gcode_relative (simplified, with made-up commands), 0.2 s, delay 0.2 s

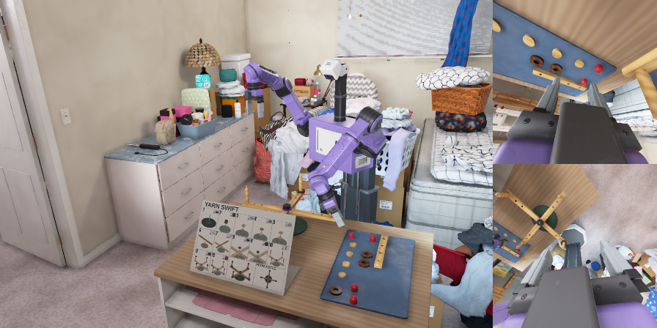R 498 -133 1338, 0 0 -100, 0 -100 0, 94. L 423 396 942, -36 27 -89, -61 -79 1, 55. Base. Camera 1498 1486 1770, -47 -81 -34, -85 52 -6

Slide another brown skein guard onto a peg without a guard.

T2 G91 G1 X-14.1 Y34.3 Z-27.2 A-0.1 B0.2 C-5.5 S55.0
